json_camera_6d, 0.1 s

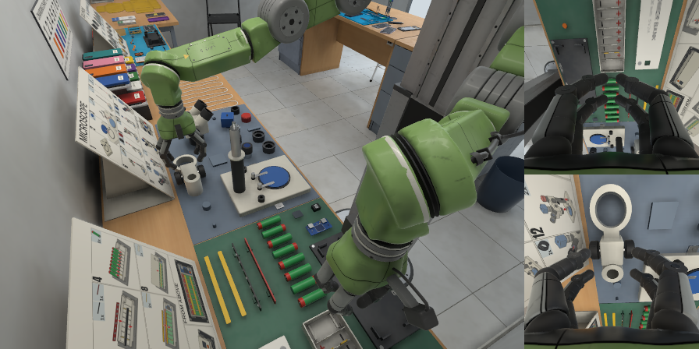R -222 -48 787, 1 72 70, 91 -30 29, 57, tips 19 -37 146, 18 37 146, -18 37 146, -18 -37 146. L 130 179 411, 0 71 70, -93 25 -25, 10, tips 19 13 146, 18 -13 146, -18 -13 146, -18 13 147. Base. Camera 614, 0 -72 -70
{"right": {"position": [-0.222, -0.048, 0.787], "rotation": [-0.417, -0.632, 0.653, 0.909, -0.298, 0.292], "gripper": 0.057, "thumb": [0.019, -0.037, 0.146], "index": [0.018, 0.037, 0.146], "middle": [-0.018, 0.037, 0.146], "ring": [-0.018, -0.037, 0.146]}, "left": {"position": [0.130, 0.179, 0.411], "rotation": [0.355, 0.654, -0.668, -0.935, 0.249, -0.253], "gripper": 0.010, "thumb": [0.019, 0.013, 0.146], "index": [0.018, -0.013, 0.146], "middle": [-0.018, -0.013, 0.146], "ring": [-0.018, 0.013, 0.147]}, "base": [0.000, 0.000, 0.000]}

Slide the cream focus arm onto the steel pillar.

{"right": {"position": [-0.221, -0.042, 0.792], "rotation": [-0.422, -0.633, 0.649, 0.907, -0.294, 0.303], "gripper": 0.057, "thumb": [0.019, -0.037, 0.146], "index": [0.018, 0.037, 0.146], "middle": [-0.018, 0.037, 0.146], "ring": [-0.018, -0.037, 0.146]}, "left": {"position": [0.130, 0.179, 0.411], "rotation": [0.355, 0.655, -0.668, -0.935, 0.250, -0.252], "gripper": 0.010, "thumb": [0.019, 0.013, 0.146], "index": [0.018, -0.013, 0.146], "middle": [-0.018, -0.013, 0.147], "ring": [-0.018, 0.013, 0.146]}, "base": [0.000, 0.000, 0.000]}
